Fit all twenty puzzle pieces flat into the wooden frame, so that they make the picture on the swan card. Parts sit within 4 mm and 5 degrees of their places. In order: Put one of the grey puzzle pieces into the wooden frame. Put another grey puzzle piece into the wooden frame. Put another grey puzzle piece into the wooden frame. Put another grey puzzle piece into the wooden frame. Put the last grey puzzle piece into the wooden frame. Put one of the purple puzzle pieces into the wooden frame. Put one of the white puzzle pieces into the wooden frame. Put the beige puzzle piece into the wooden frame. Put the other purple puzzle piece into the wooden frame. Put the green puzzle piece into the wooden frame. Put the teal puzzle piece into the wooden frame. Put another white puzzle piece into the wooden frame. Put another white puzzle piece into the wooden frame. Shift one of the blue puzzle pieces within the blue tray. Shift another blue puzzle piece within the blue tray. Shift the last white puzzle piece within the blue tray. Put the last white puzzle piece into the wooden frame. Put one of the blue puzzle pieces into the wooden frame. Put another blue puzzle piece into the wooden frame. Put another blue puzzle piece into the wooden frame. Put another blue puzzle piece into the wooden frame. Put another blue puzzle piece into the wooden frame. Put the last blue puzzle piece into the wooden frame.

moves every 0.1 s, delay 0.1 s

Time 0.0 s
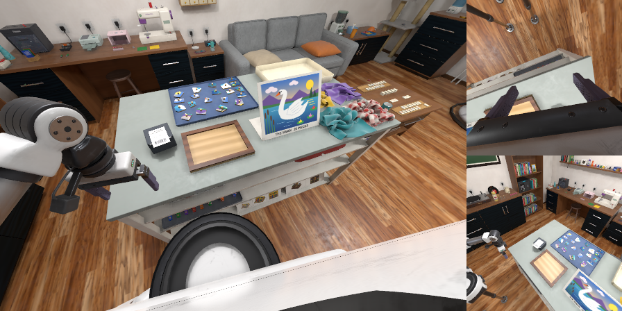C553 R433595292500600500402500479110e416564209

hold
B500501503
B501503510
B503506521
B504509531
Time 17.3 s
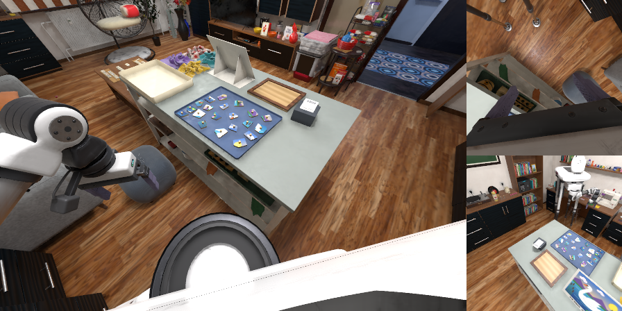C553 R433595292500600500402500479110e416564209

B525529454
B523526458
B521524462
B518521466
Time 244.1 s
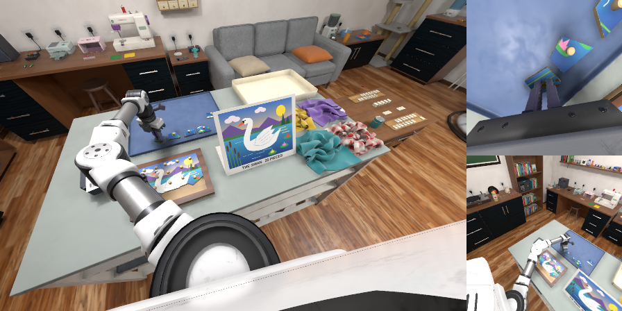C553 R402648389500600500595500468010e423577303

R500483497500499500500
R502477483500493500500
R504476468500486500500
R504483456500476500500
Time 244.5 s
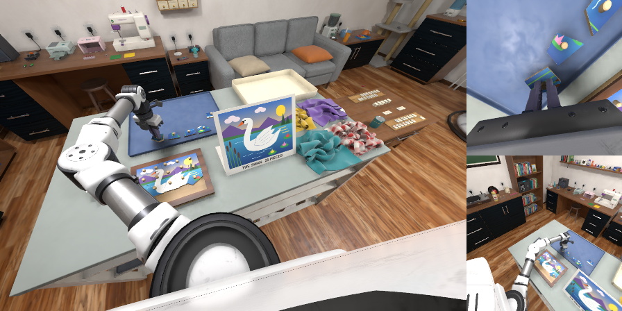C553 R403639382500600501598500479010e418570294

R505492451499467500500
R506498449499463499500
R506500449500463499500e484494449
R505500448500463499500e488492451
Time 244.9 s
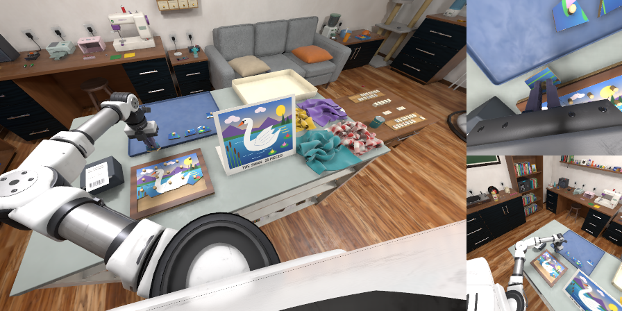C553 R406637361499600501595500530010e409565272

R506501448499462499500e492490452
R506501449499462499500e495491452
R505500449499462500500
R505500449500462500500
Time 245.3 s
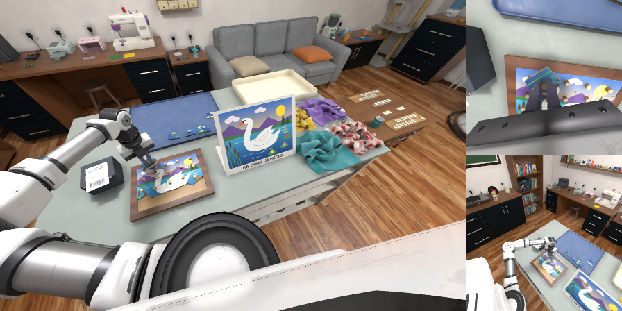C553 R408637339499600500564500577010e407560251

R506500449500462499500
R506501449499462499500
R506502449499464499500
R505505453500472500500
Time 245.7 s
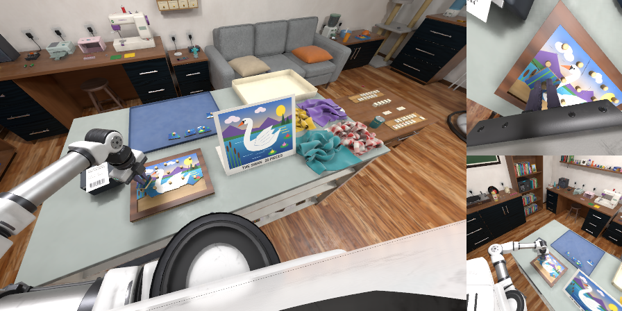C553 R411637316500600500513500599010e410555230

R504509460500481500500
R503512474499491499500
R501513487
R500509496500500500500
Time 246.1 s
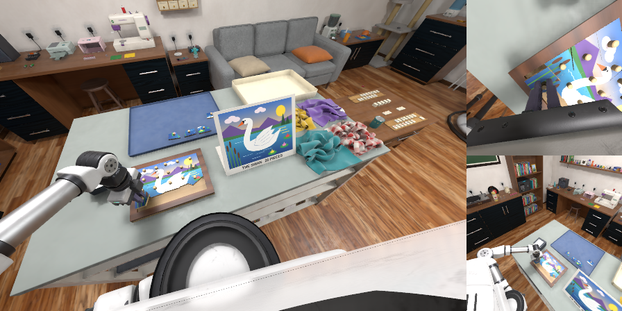C553 R412642304500600500496500600010e413555219

R500503499
hold
hold
R500500500
R500502500
